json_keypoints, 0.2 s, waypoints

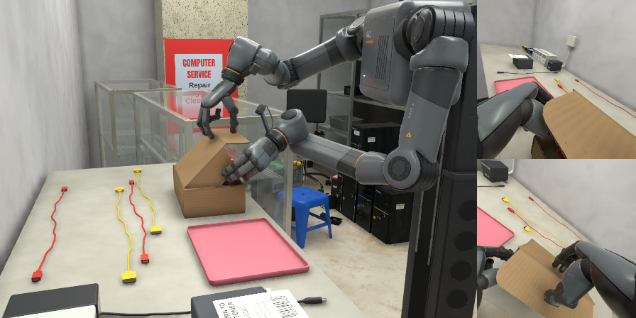R 533 -23 202, -17 -3 -98, 96 23 -17, 46, tips 17 15 124, 26 78 125, 6 78 125, -13 40 66. L 514 80 111, 76 -11 -64, -14 -99 0, 0, tips 17 -38 123, 24 -54 124, 6 -51 124, -14 -43 57. Base. Camera 528 1137 419, -3 -97 -25, -100 4 0
{"right": {"points": [553.9, -19.3, 320.3, 501.6, -30.9, 207.9, 564.9, -15.7, 196.3], "thumb": [16.6, 15.2, 123.8], "index": [26.3, 77.7, 124.8], "middle": [5.6, 77.7, 124.6], "ring": [-13.1, 40.3, 66.3]}, "left": {"points": [422.2, 92.4, 187.7, 512.4, 69.8, 111.1, 515.2, 89.6, 111.2], "thumb": [16.8, -37.9, 123.1], "index": [24.1, -54.2, 124.2], "middle": [5.6, -51.5, 123.8], "ring": [-13.5, -42.8, 56.8]}, "base": [0.0, 0.0, 0.000]}

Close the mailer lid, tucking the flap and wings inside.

{"right": {"points": [554.3, -20.3, 319.2, 502.0, -31.5, 206.8, 565.4, -16.3, 195.3], "thumb": [16.7, 14.9, 123.9], "index": [26.0, 78.3, 124.9], "ring": [-13.3, 40.8, 66.3]}, "left": {"points": [422.8, 92.3, 187.0, 512.5, 69.2, 110.0, 515.4, 89.0, 110.1], "thumb": [18.7, -56.4, 115.5], "index": [23.2, -43.0, 119.9], "middle": [5.6, -47.7, 121.6], "ring": [-13.5, -42.9, 56.8]}}
